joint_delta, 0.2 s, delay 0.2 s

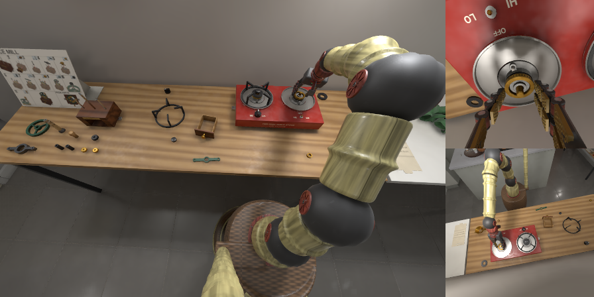R joints 17 14 26 80 7 35 -6, 733 -196 124, 41 -6 -91, 26 96 6, 57. Torso joints 112. Base. Camera 43 193 735, 47 2 -88, 5 -100 0

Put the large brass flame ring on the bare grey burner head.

R500503503501500494499511 B500500500
